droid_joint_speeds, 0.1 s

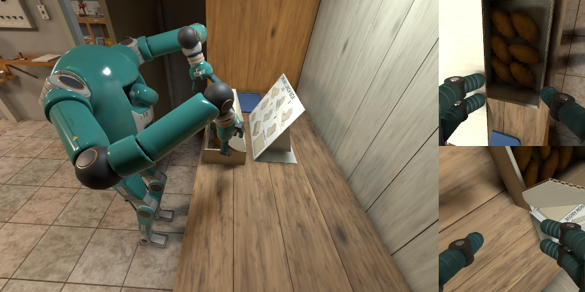R joints 64 62 -32 92 93 -87 -27, 528 -225 194, 19 43 -88, 35 81 47, 58, tips 0 -38 146, 12 37 147, -12 37 147. L joints 104 40 -66 108 86 -96 90, 427 11 245, 33 0 -94, -94 0 -33, 57, tips 0 38 146, 12 -36 146, -12 -35 146. Torso joints 487. Base. Camera 510 -752 599, -4 78 -62, 100 7 2

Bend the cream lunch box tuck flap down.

[0.01, -0.02, -0.02, -0.01, -0.01, 0.00, 0.01, 0.53, 0.000, 0.000, 0.000, 0.000, 0.000, 0.000, 0.000, 0.000, 0.000, -0.10, 0.60, 0.27, 0.32, 0.22, 0.14, -0.89, 0.55, 0.000, 0.000, 0.000, 0.000, 0.000, 0.000, 0.000, -0.013, 0.005, 0.003, 0.000, 0.000, 0.00]
